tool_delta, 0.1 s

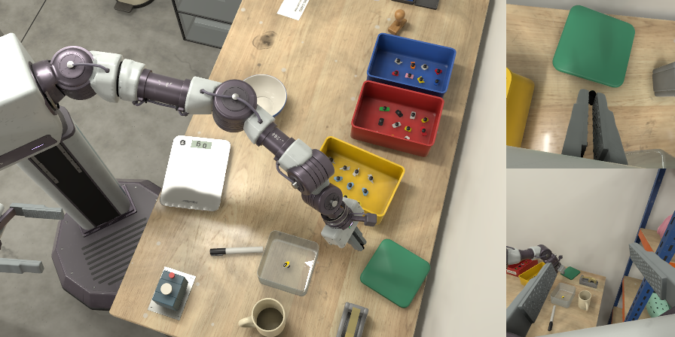R -426 943 309, 99 8 -8, -4 -36 -93, 104. L 162 1452 437, 45 85 -28, -53 0 -85, 8. Camera 2401, -7 91 41, 100 8 0

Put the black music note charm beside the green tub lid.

R499501500500500500500 L486490541499506503492
